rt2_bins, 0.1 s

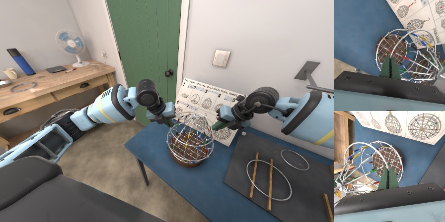R 551 -79 201, 14 40 -90, 19 -91 -38, 4. L 508 123 200, 27 -33 -91, 16 -91 37, 3. Base. Head 18 40. Camera 163 26 583, 73 24 -64, 31 -95 0

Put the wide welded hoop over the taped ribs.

0 128 128 121 129 129 128 255 128 128 121 129 129 129 255 128 128 128 128 128
